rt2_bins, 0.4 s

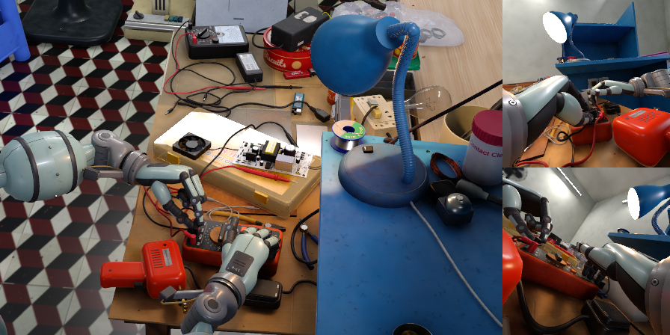R 660 40 35, 67 27 -69, 66 22 72, 0, tips 65 91 85, 23 60 117, 6 63 124, -12 58 117. L 617 158 58, -2 -78 -62, -58 51 -63, 0, tips 16 -38 125, 16 -57 126, 7 -44 68, -10 -41 61. Camera -59 -654 1029, 55 55 -62, 74 -67 6

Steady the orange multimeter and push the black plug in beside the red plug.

0 128 128 128 128 128 128 255 128 128 128 128 128 128 128 128 128 128 128 128 129 128 125 129 128 127 255 127 128 127 128 128 128 128 128 128 128 128 128
